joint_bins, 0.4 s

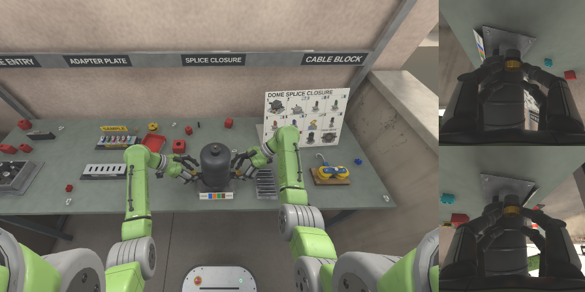R joints 6 8 36 54 99 -141 -135, 508 -77 906, -17 68 -71, -97 -25 0, 31, tips 18 -23 146, 18 23 147, -18 23 147, -18 -24 147. L joints 12 -14 48 67 84 -118 -130, 508 106 906, 18 -67 -72, 97 26 0, 31, tips 18 23 146, 18 -23 147, -18 -24 146, -18 24 147. Torso joints 761. Base. Head 0 52. Camera 109 0 1600, 61 0 -79, 0 -100 0

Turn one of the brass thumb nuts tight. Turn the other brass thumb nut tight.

128 128 127 129 127 129 127 43 128 131 128 128 124 128 128 124 128 128 131 128 127 129 127 127 127 130 127 21 128 125 128 128 131 128 128 132 128 128 125 128 128 128 128 128 128 128
